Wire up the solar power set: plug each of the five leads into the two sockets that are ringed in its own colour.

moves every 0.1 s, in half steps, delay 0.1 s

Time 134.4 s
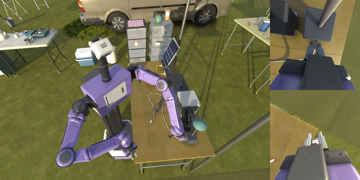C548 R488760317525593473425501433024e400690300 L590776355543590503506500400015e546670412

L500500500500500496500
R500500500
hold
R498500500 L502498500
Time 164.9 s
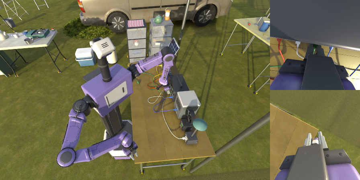C548 R488760317525593473425501433024e400689300 L580775480537593503507500400015e555642462

L520500503
L526500504500500496500
hold
hold
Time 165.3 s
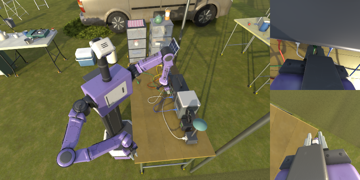C548 R488760317525593473425501433024e400689300 L580775480536593502506500400015e555642464

hold
hold
hold
L532500504
L542500505501498492500
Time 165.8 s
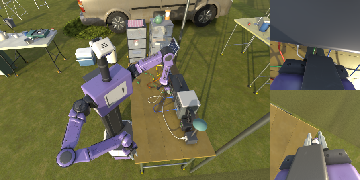C548 R488760317525593473425501433024e400689300 L580775480536593502506500400015e555642464

L548500505
L554502506
L554502506501498486500
L550502505
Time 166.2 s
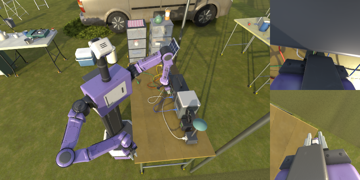C548 R487760317526593473425501433024e400689300 L581775480534594502507500400015e555642465

L534502502501500488500
L522502501501500492500
L510502501500500494500
L500500500
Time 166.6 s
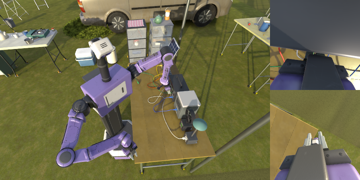C548 R488760317525593473425501433024e400689300 L581775480536593503507500400015e555642464

L498500500
hold
hold
hold
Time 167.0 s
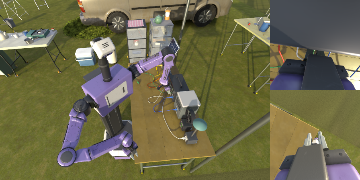C548 R488761317525593473425500433024e400689300 L581775480537593503507500400015e555642462

L498500498500500500512
hold
hold
hold
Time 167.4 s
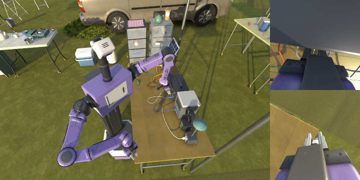C548 R488760317525593473425500433024e400689300 L581775480537593503507500400027e555642462

L492486503
L478462506498504500500
L454446525494514500500
L425446549488532499500
